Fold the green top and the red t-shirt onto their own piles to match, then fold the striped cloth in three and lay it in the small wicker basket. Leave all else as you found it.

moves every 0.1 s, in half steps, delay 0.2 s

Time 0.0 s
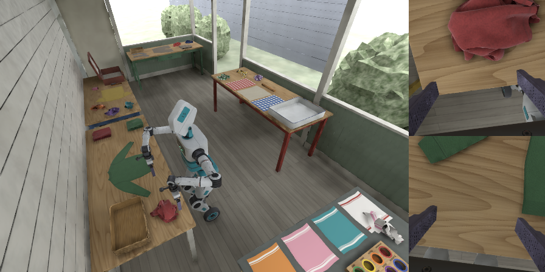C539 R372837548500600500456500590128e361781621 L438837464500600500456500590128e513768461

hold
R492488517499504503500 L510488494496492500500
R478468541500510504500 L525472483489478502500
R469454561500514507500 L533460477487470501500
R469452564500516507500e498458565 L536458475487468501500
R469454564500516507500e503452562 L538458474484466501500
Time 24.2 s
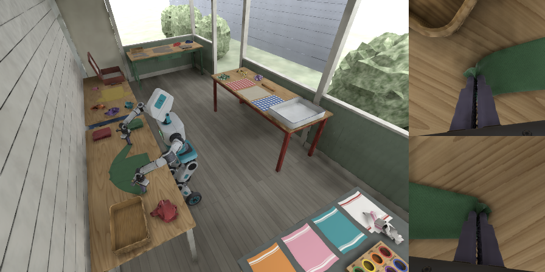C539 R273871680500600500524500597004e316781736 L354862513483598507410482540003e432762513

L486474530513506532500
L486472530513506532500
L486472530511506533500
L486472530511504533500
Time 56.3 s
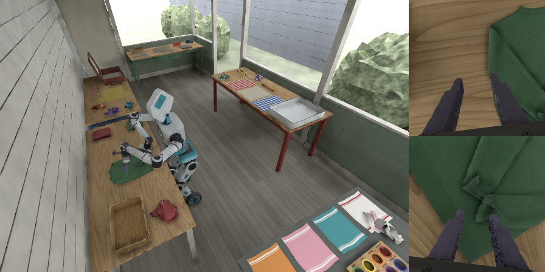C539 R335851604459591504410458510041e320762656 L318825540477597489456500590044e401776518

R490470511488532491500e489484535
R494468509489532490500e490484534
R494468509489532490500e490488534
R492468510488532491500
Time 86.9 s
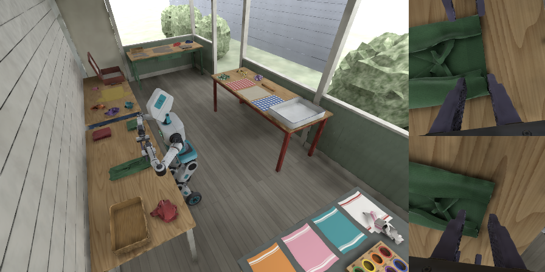C539 R338853624510589456588513546037e312807724 L351853598475593526589511544034e404798515

R498556501 L502556499
R498534501 L502534499
R500512500 L499512498
hold
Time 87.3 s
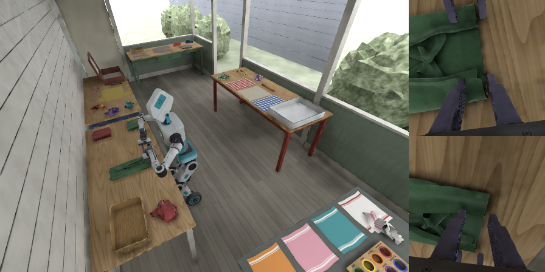C539 R339866624510589456589512544037e314813726 L351866598475593526589512544034e405804516

hold
R500508500 L499506498
R497516499 L497514499
R497518499 L497520499
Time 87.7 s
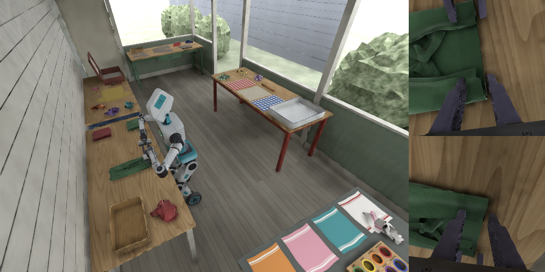C539 R339867624509589456589512544037e314813726 L351867598475593526589512544034e405805516

R499516498500500500493 L497518499500500500496
R498510497 L496510498
R495508496500500500487 L493508497500500500490
R489506493
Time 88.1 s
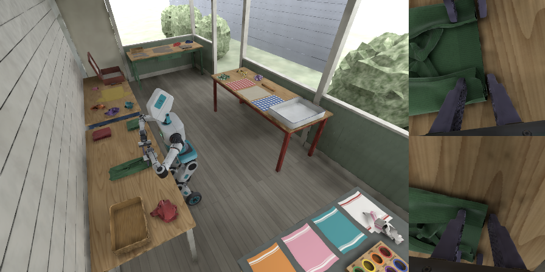C539 R338870624509589456589512544037e315814726 L350870598475593526589512544034e406806516

R492506495500500500490 L488506496499498503490
R490506495498500501490 L487506494499498503490
R493506497500500500496 L493506497500500500495
R493506497 L493506497
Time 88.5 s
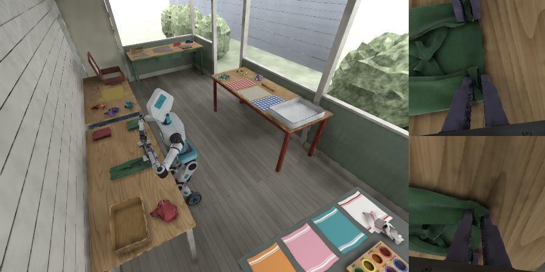C539 R337870623510589456589512544015e314814726 L349870598474593526589512544015e406806516

R492506498500502500493 L495506496500500500496
R493506500 L495506496
R493506500502500499493 L496506498
R496508500 L495506496
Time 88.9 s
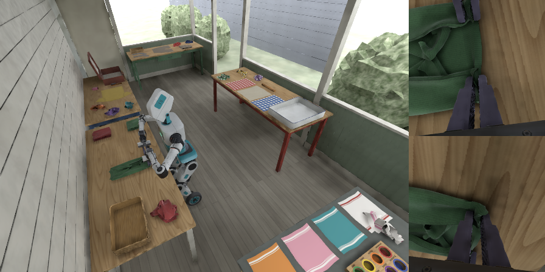C539 R336870622509589455589513544007e315814726 L348870597474593526589513544008e406806516

R494508499 L495506496
L495506496
hold
R497508502503502501490
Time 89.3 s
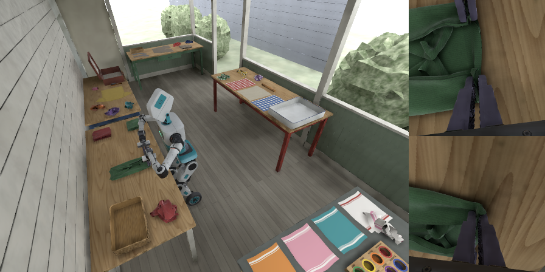C539 R335870622510589456589512544006e314814725 L347870597474593526589513544007e406806516

hold
R498508501
hold
hold
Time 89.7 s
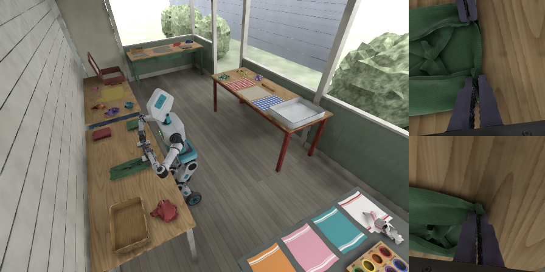C539 R335870622509589456589512544004e314814725 L347870597474593526589513544007e406806516

R496486500499500503500 L498484497498500501500
R490464499 L492462495497500502500
R485450495498500504500 L486450492498500504500
R482446490498500504500 L480448491498500504500
R474450485499500506500 L476450487498500504500
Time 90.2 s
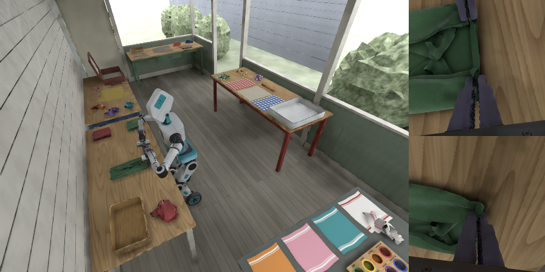C539 R334866622508589455589513543004e314813725 L346866596473593525589514544007e405804516

R466452483499500506500 L467452485499500506500
R460454480496500505500 L461454479499500506500
R454456479496500505500 L456456478496500505500
R449460475497500507500 L449460475496500505500
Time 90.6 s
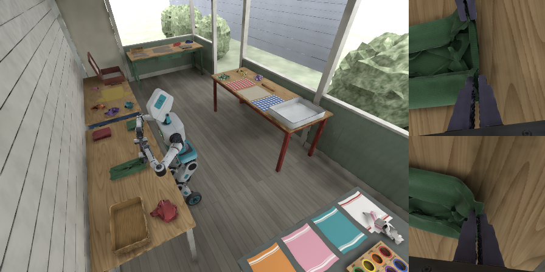C539 R329855619505589454588517543004e311808722 L341855593470592524588518544007e404799515

R446462472497500507500 L446462472497500507500e487476506
R440466471499500506500 L441466468e485480507
R436470469499500506500 L438470468499500506500e484484508
R432476466496502505500 L435476467497500507500
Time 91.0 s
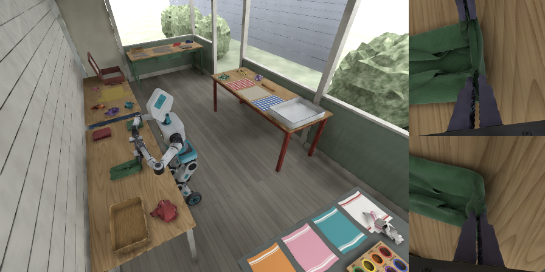C539 R318846614502588452587522543004e309804718 L330846588466592522587522543007e401794516

R430478466496502505500 L431478465497500507500
R428484467497500507500e491486470 L429482464497500507500
R429490464497500507500 L429488464497498507500
R429494464497500507500 L430494463497498507500
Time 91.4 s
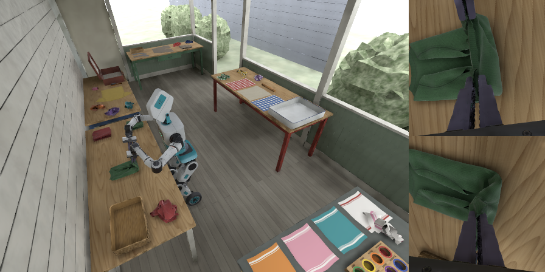C539 R304840607499587451587525543004e307802712 L316840581463591520587526543007e397791518

R427498465497502507500 L430498463497500507500
R427502465495502508500 L430504463496500505500
R430508466495500508500 L430508466496500505500
R432514466497500507500 L432514466497500507500e475504520
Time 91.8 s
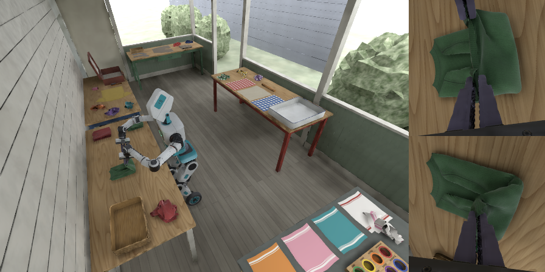C539 R288839599496586449586529542004e305801704 L301839573460590519586530542007e391792522

R435518467497502507500 L437518466497498507500e475504520
R439522469497502507500 L441524468497498507500e473506521
R442528475497500507500e500512462 L443528472497500507500
R448528476497500507500e502504466 L448528473497500507500
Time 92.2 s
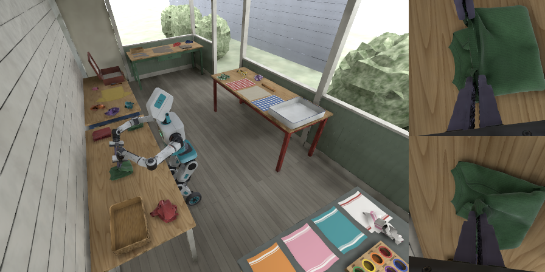C539 R272842591492585447585534542004e304802693 L285842565456588517584534542007e383793528

R453534477497502507500 L455534476497500507500
R458544481497502507500 L459544478497500507500
R463544483497500507500 L462542481497498507500
R471546487497500507500 L472544485497498507500
